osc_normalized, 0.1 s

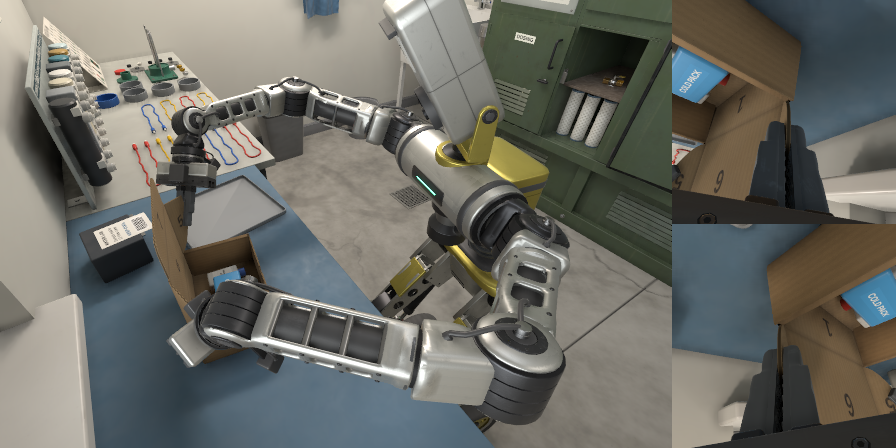R 599 -152 932, 29 58 -76, -90 44 0, 2. L 587 145 931, 33 -56 -76, 86 51 0, 2. Base. Camera 495 536 1428, -25 -72 -64, -94 34 -2

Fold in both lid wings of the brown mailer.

[-0.055, 0.017, -0.001, 0.001, -0.004, -0.147, 0.99, -0.048, -0.026, 0.000, -0.001, -0.005, 0.147, 1.00, 0.000, 0.000, 0.000]
